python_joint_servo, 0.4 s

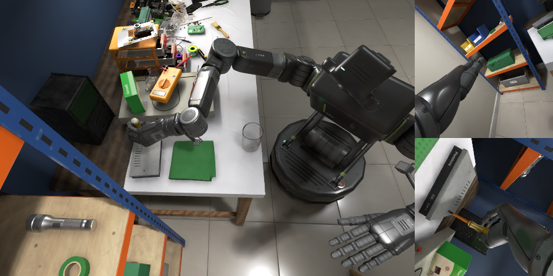R joints 144 41 -111 78 37 -80 2, 764 -437 885, 10 -95 -29, 99 13 -10, 14, tips 16 31 124, 22 59 125, 5 60 124, -12 59 121, -27 58 110. L joints 138 74 -75 128 77 -63 42, 558 227 880, 39 -14 -91, -85 31 -42, 30, tips 56 -104 75, 27 -144 97, 5 -154 101, -18 -145 98, -39 -121 88. Torso joints 23. Camera 847 72 1530, -30 -42 -86, -74 67 -7
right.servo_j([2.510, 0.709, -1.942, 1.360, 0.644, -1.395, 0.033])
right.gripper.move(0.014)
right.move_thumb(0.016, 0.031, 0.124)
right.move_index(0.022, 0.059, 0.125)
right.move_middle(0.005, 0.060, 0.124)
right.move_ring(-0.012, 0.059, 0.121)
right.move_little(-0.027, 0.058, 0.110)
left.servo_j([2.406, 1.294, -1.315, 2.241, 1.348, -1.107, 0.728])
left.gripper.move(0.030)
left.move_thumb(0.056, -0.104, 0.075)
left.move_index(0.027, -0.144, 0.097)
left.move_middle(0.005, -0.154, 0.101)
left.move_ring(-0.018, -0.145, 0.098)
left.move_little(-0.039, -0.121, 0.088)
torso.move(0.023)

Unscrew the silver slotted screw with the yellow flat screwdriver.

right.servo_j([2.564, 1.000, -1.906, 1.610, 0.695, -0.978, -0.224])
right.gripper.move(0.000)
right.move_thumb(0.022, 0.074, 0.101)
right.move_index(0.020, 0.033, 0.111)
right.move_middle(0.005, 0.050, 0.120)
right.move_ring(-0.012, 0.053, 0.119)
left.servo_j([2.411, 1.291, -1.312, 2.238, 1.352, -1.112, 0.727])
left.gripper.move(0.031)
left.move_thumb(0.055, -0.103, 0.074)
left.move_middle(0.005, -0.155, 0.100)
left.move_little(-0.040, -0.123, 0.085)
torso.move(0.022)
